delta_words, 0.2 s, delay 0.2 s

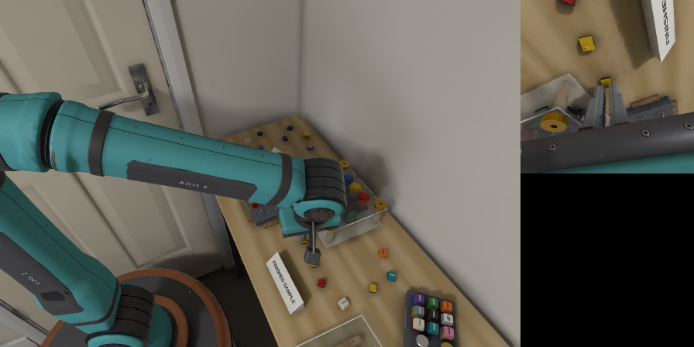R 55 599 407, -4 96 27, -99 0 -16, 7. Camera 632, -5 70 71, 100 7 0

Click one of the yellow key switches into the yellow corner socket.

R down 9 tipaway 0 open 1
